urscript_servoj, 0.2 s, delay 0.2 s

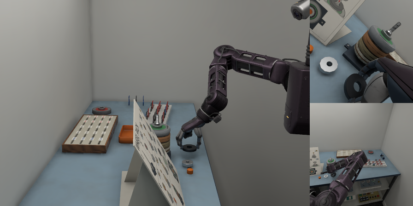R joints 102 34 -126 126 39 -62 103, 456 -61 947, 0 0 -100, 99 17 0, 48, tips 13 8 104, 20 69 105, 5 69 105, -8 35 48, -18 35 43. Torso joints 705. Base. Camera 369 1329 1492, 15 -95 -26, -99 -16 2
servoj([1.7886, 0.5861, -2.1993, 2.1974, 0.6743, -1.0876, 1.7927])
rq_move(102)
set_thumb([0.013, 0.008, 0.104])
set_index([0.020, 0.069, 0.105])
set_middle([0.005, 0.069, 0.105])
set_ring([-0.008, 0.035, 0.048])
set_little([-0.018, 0.035, 0.043])
set_torso([0.705])
set_base([0.000, 0.000, 0.0000])

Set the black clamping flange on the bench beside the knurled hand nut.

servoj([1.7696, 0.5848, -2.1983, 2.1916, 0.6552, -1.0909, 1.7975])
rq_move(148)
set_thumb([0.014, 0.027, 0.102])
set_index([0.019, 0.060, 0.104])
set_middle([0.005, 0.058, 0.103])
set_ring([-0.008, 0.035, 0.047])
